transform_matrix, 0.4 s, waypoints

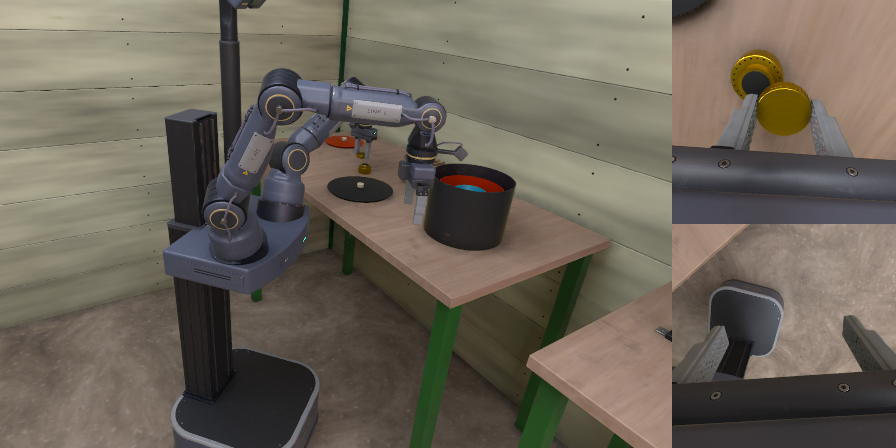R 522 -139 245, -1 0 -100, 34 -94 0, 105. L 183 747 76, -1 0 -100, -90 44 1, 46. Base. Camera 620 -1144 681, -24 86 -44, 95 30 6
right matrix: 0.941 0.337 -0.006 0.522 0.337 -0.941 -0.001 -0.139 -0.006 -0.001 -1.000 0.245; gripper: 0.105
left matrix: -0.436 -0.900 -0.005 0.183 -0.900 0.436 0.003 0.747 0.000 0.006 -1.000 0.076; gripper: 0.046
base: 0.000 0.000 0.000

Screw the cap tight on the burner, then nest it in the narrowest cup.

right matrix: 0.941 0.339 -0.005 0.521 0.339 -0.941 -0.004 -0.139 -0.006 0.002 -1.000 0.245
left matrix: -0.435 -0.900 -0.004 0.182 -0.900 0.435 0.004 0.748 -0.002 0.005 -1.000 0.076; gripper: 0.036
base: 0.053 -0.028 0.081
